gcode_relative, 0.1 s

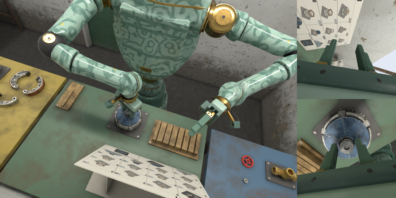R 380 -6 93, 1 0 -100, -45 -89 0, 40. L 456 256 260, 84 -51 -17, 15 -8 99, 44. Base. Camera 742 126 807, -54 -8 -84, -29 95 10

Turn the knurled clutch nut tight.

T1 G91 G1 X-0.1 Y0.0 Z0.0 A-0.4 B-0.3 C13.0 S40.0
